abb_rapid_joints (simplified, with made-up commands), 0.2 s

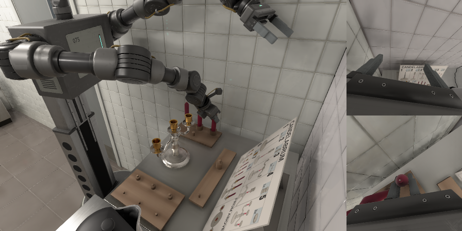R joints 90 -6 -125 63 -27 1 -64, 659 101 973, 34 44 -83, 79 -61 0, 21. L joints 116 -22 131 31 48 2 47, 845 4 1371, 75 -40 -53, -46 -89 2, 110. Torso joints 855. Camera 742 -690 1507, -29 79 -54, 95 31 -5
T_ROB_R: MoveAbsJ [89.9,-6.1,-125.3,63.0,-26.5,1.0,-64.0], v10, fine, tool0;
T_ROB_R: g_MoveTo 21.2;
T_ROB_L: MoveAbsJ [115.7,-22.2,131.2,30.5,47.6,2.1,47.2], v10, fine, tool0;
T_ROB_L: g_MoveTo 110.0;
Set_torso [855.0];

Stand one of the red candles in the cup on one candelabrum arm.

T_ROB_R: MoveAbsJ [92.9,-5.3,-123.9,65.8,-28.4,1.2,-62.7], v150, fine, tool0;
T_ROB_R: g_MoveTo 0.0;
T_ROB_L: MoveAbsJ [115.8,-22.4,131.1,30.9,47.6,1.8,47.1], v10, fine, tool0;
